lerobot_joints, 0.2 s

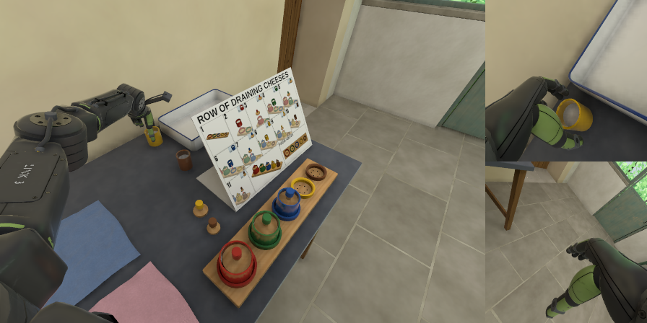R joints -44 40 92 114 87 -99 -26, 157 -568 191, 0 0 -100, 100 0 0, 96, tips 15 -12 123, 21 106 124, 4 106 125, -13 107 122, -28 104 102. L joints 83 44 -106 32 83 -43 38, 640 567 58, 0 0 -100, -77 -64 0, 78, tips 15 0 124, 24 -93 125, 6 -93 125, -10 -40 66, -21 -39 60. Torso joints 403. Base. Head 18 45. Camera 98 25 575, 67 22 -71, 31 -95 0
{"right_j1.pos": -44.4, "right_j2.pos": 40.2, "right_j3.pos": 91.8, "right_j4.pos": 114.2, "right_j5.pos": 87.0, "right_j6.pos": -99.4, "right_j7.pos": -25.9, "right_grip.pos": 100, "right_thumb_x.pos": 15.0, "right_thumb_y.pos": -12.0, "right_thumb_z.pos": 123.1, "right_index_x.pos": 21.1, "right_index_y.pos": 105.6, "right_index_z.pos": 124.2, "right_middle_x.pos": 3.9, "right_middle_y.pos": 106.3, "right_middle_z.pos": 125.3, "right_ring_x.pos": -12.5, "right_ring_y.pos": 106.7, "right_ring_z.pos": 121.6, "right_little_x.pos": -28.1, "right_little_y.pos": 104.4, "right_little_z.pos": 102.2, "left_j1.pos": 82.9, "left_j2.pos": 44.2, "left_j3.pos": -106.3, "left_j4.pos": 31.9, "left_j5.pos": 83.1, "left_j6.pos": -42.8, "left_j7.pos": 38.4, "left_grip.pos": 81, "left_thumb_x.pos": 14.7, "left_thumb_y.pos": -0.4, "left_thumb_z.pos": 124.5, "left_index_x.pos": 23.7, "left_index_y.pos": -92.7, "left_index_z.pos": 125.4, "left_middle_x.pos": 6.4, "left_middle_y.pos": -93.4, "left_middle_z.pos": 125.4, "left_ring_x.pos": -9.8, "left_ring_y.pos": -40.0, "left_ring_z.pos": 65.9, "left_little_x.pos": -21.4, "left_little_y.pos": -38.7, "left_little_z.pos": 59.7, "t1.pos": 403.2, "forward.pos": 0.0, "left.pos": 0.0, "turn_left.pos": 0.0, "pan.pos": 18.0, "tilt.pos": 44.9}

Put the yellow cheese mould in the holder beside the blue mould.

{"right_j1.pos": -44.4, "right_j2.pos": 40.2, "right_j3.pos": 91.8, "right_j4.pos": 114.2, "right_j5.pos": 87.0, "right_j6.pos": -99.4, "right_j7.pos": -25.9, "right_grip.pos": 100, "right_thumb_x.pos": 14.9, "right_thumb_y.pos": -12.0, "right_thumb_z.pos": 123.1, "right_index_x.pos": 21.1, "right_index_y.pos": 105.6, "right_index_z.pos": 124.3, "right_middle_x.pos": 3.9, "right_middle_y.pos": 106.3, "right_middle_z.pos": 125.3, "right_ring_x.pos": -12.6, "right_ring_y.pos": 106.7, "right_ring_z.pos": 121.6, "right_little_x.pos": -28.2, "right_little_y.pos": 104.3, "right_little_z.pos": 102.2, "left_j1.pos": 81.6, "left_j2.pos": 43.5, "left_j3.pos": -105.8, "left_j4.pos": 30.5, "left_j5.pos": 83.3, "left_j6.pos": -41.9, "left_j7.pos": 38.0, "left_grip.pos": 81, "left_thumb_x.pos": 14.8, "left_thumb_y.pos": -1.3, "left_thumb_z.pos": 124.1, "left_index_x.pos": 23.7, "left_index_y.pos": -92.9, "left_index_z.pos": 125.4, "left_middle_x.pos": 6.4, "left_middle_y.pos": -92.8, "left_middle_z.pos": 125.3, "left_ring_x.pos": -9.8, "left_ring_y.pos": -40.0, "left_ring_z.pos": 65.8, "left_little_x.pos": -21.0, "left_little_y.pos": -39.2, "left_little_z.pos": 59.4, "t1.pos": 403.2, "forward.pos": 0.1, "left.pos": -0.2, "turn_left.pos": 0.0, "pan.pos": 18.0, "tilt.pos": 44.9}
